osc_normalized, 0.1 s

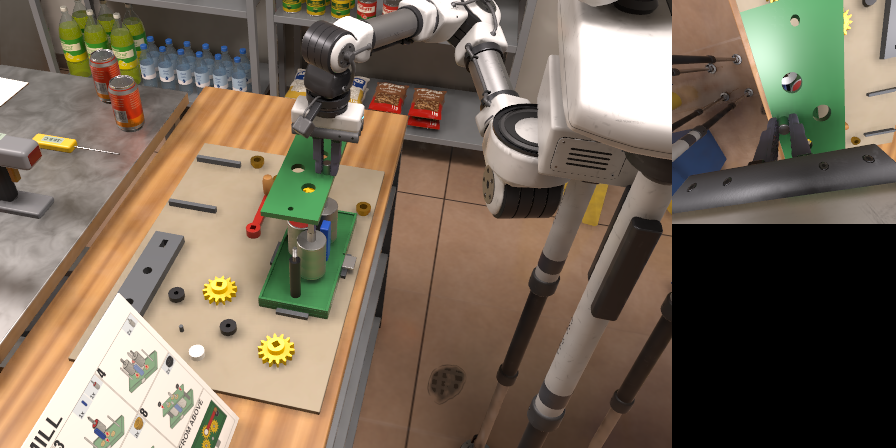R 561 -29 249, 0 0 -100, 100 0 0, 16. Base. Camera 372 836 938, 14 -72 -68, -98 -22 3

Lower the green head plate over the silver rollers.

[-0.010, 0.006, -0.037, 0.000, 0.000, 0.000, 1.00, 0.000, 0.000, 0.000]
